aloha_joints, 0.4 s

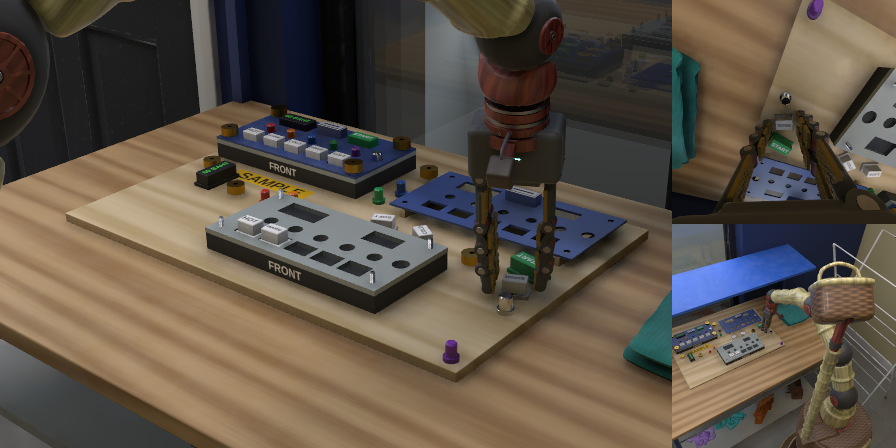R joints -13 28 24 74 5 47 -31, 715 170 43, 11 8 -99, -65 76 -1, 40. Torso joints 51. Base. Camera -6 -603 589, 49 76 -42, 83 -55 -3
[-0.219, 0.481, 0.413, 1.296, 0.081, 0.819, -0.534, 0.31, 0.051, 0.000, 0.000, 0.000]

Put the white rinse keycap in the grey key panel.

[-0.219, 0.481, 0.413, 1.296, 0.080, 0.819, -0.533, 0.15, 0.051, 0.000, 0.000, 0.000]
